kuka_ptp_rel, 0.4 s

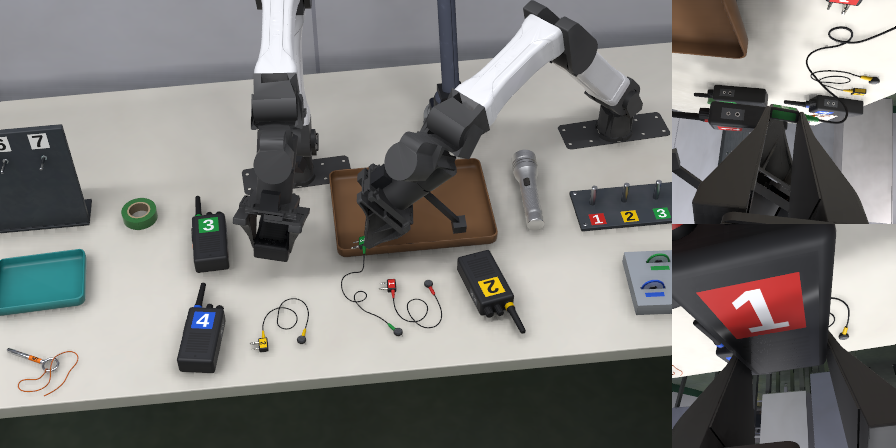R joints -10 -21 133 41 98 3, 299 -365 81, 42 -22 -88, 29 95 -10, 58. L joints 56 41 65 34 60 -35, 329 -206 90, -10 -74 -66, 98 -19 6, 22. Camera 1565 -390 1406, -70 7 -72, 15 99 -5

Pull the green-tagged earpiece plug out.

R: PTP_REL {A1 -4.83, A2 -3.07, A3 3.09, A4 -0.02, A5 -12.24, A6 -16.95}
R: GRIP(47.4)
L: GRIP(12.2)
